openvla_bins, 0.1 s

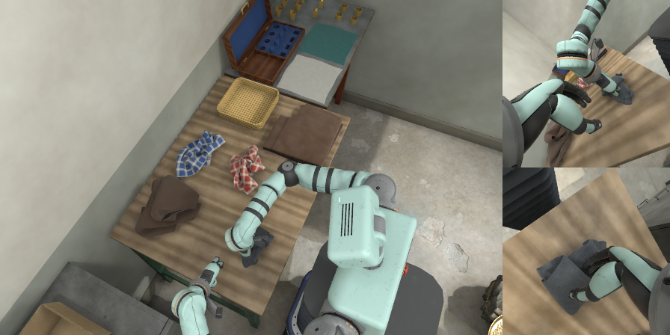R 4 273 1340, 29 -25 92, -21 93 32, 47, tips 12 11 105, 18 71 106, 3 70 106. L -109 341 1157, 11 32 94, -28 92 -28, 36, tips 12 -15 104, 18 -63 105, 4 -63 106. Base. Camera 2148, -5 -50 -86

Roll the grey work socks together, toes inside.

128 124 122 117 125 130 199 128 128 128 128 128 128 128 128 128 128 128 128 128 128 128 113 128 128 128 128 128 128 128 128 128 128 128 128
